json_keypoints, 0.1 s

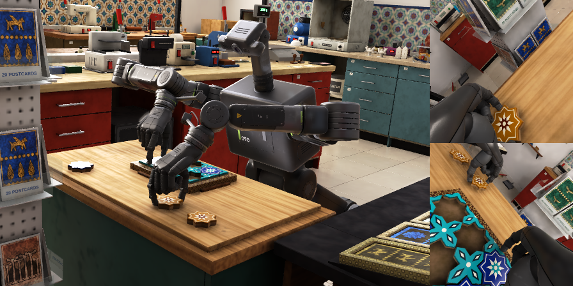R 534 -22 53, 0 0 -100, 93 37 0, 43, tips 14 7 124, 15 85 126, 6 45 65, -10 42 57, -22 40 52. L 677 199 30, 0 0 -100, -97 23 0, 34, tips 15 -12 124, 15 -80 126, 6 -44 74, -10 -40 66, -22 -39 59. Base. Camera 1459 1096 489, -69 -67 -26, -71 70 7
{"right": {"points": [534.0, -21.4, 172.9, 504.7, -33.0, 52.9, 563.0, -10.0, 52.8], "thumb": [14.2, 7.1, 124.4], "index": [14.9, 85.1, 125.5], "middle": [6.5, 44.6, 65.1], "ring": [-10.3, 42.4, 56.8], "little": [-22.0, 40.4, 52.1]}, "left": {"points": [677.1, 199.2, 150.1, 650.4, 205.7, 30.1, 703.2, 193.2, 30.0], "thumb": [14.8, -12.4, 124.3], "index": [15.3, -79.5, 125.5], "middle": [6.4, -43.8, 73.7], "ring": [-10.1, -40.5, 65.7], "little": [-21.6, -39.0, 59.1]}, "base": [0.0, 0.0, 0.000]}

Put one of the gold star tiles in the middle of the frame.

{"right": {"points": [535.3, -21.9, 179.7, 505.3, -33.7, 59.7, 565.1, -10.1, 59.6], "thumb": [15.0, 6.9, 124.4], "index": [15.7, 87.8, 125.5], "middle": [6.5, 44.6, 71.1], "ring": [-10.3, 41.4, 60.8], "little": [-21.1, 39.3, 56.1]}, "left": {"points": [677.6, 198.6, 154.6, 658.7, 203.2, 34.6, 695.7, 194.4, 34.5], "thumb": [15.8, -28.4, 122.3], "index": [16.3, -64.5, 123.5], "middle": [6.4, -43.7, 71.1], "ring": [-10.1, -40.5, 62.8], "little": [-20.7, -39.8, 56.3]}, "base": [-0.1, 0.0, 0.000]}
